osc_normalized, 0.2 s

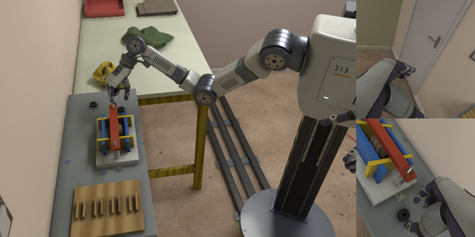R 154 -766 58, 2 2 -100, 88 -47 0, 23, tips 15 20 124, 15 73 125, 6 44 74, -10 40 66, -21 39 59. L 433 -48 358, 36 -75 -56, -91 -42 -3, 96, tips 15 12 123, 21 -106 124, 4 -106 125, -13 -107 122, -28 -104 102. Base. Camera 999 -171 811, -71 -29 -64, -38 92 1

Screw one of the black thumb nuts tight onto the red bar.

[-0.003, -0.005, -0.057, -0.019, 0.012, 0.020, 0.51, 0.000, 0.000, 0.000, 0.000, 0.000, 0.000, 0.000, 0.000, 0.000, 0.000, 0.000, 0.000, 0.000, 0.000, 0.000, 0.000, 0.000, 0.000, 0.000, 0.000, 0.000, -1.00, 0.000, 0.000, 0.000, 0.000, 0.000, 0.000, 0.000, 0.000, 0.000, 0.000, 0.000, 0.000, 0.000, 0.000, 0.000, 0.000, 0.000, 0.000]
